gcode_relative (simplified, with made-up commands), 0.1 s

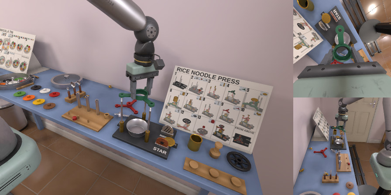R 405 -321 213, 0 0 -100, -87 49 0, 59. Base. Camera -41 -518 490, 80 31 -51, 41 -91 9

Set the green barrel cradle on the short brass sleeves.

G91 G1 X0.4 Y0.6 Z-4.1 A0.0 B0.0 C0.0 S49.3
